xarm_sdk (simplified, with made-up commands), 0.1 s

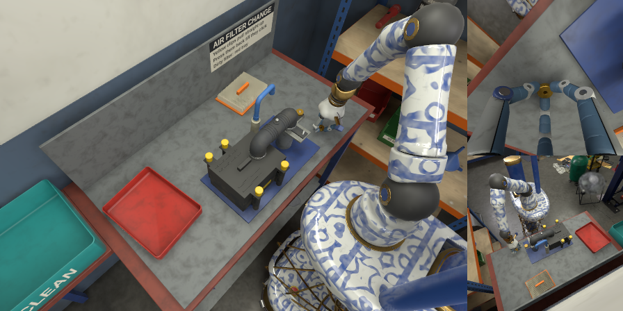R 379 -272 856, 8 2 -100, 95 31 8, 19, tips 0 -18 146, 15 8 146, -15 8 146. Base. Camera 160 459 1725, 36 -39 -85, -73 -69 1
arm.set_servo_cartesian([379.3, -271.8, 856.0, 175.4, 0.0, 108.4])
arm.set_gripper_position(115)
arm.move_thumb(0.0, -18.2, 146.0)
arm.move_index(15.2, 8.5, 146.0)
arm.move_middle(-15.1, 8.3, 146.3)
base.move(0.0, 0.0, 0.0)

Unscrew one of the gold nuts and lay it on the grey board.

arm.set_servo_cartesian([379.4, -272.1, 844.9, 175.4, 0.4, 108.3])
arm.set_gripper_position(24)
arm.move_thumb(0.0, -5.9, 140.5)
arm.move_index(-0.2, 0.5, 137.5)
arm.move_middle(0.9, -0.6, 137.3)
